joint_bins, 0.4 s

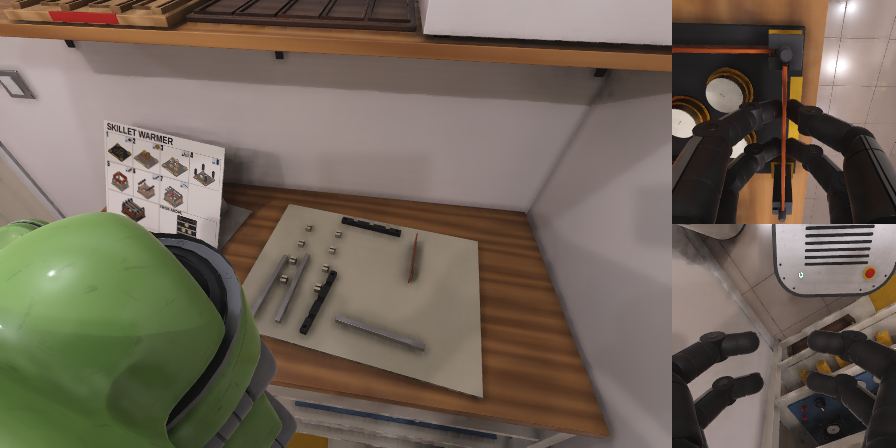R joints -5 -41 -8 136 147 105 62, 172 -190 768, 1 0 -100, 0 100 0, 34, tips 19 -25 130, 18 25 131, -18 25 131, -18 -25 130. L joints 96 -4 69 46 123 142 58, 28 654 956, -2 2 -100, -86 -51 1, 0, tips 19 6 146, 18 -7 146, -18 -7 146, -18 7 146. Torso joints 751. Base. Head 39 46. Camera 92 53 1599, 54 44 -72, 63 -77 0

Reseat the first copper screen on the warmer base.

128 128 128 128 128 128 128 68 128 128 128 128 128 128 128 128 128 128 128 128 128 128 125 130 131 125 129 0 128 130 129 128 125 129 128 126 129 128 130 129 128 128 128 128 128 128
